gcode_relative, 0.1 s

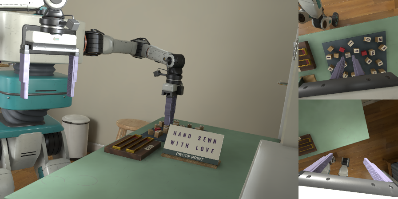R 417 -141 227, 0 0 -100, 0 -100 0, 128. L 295 498 62, 0 1 -100, -39 92 1, 30. Base. Camera 1331 -632 418, -71 68 -17, 68 73 11

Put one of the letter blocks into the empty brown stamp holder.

T2 G91 G1 X0.0 Y-0.2 Z-1.6
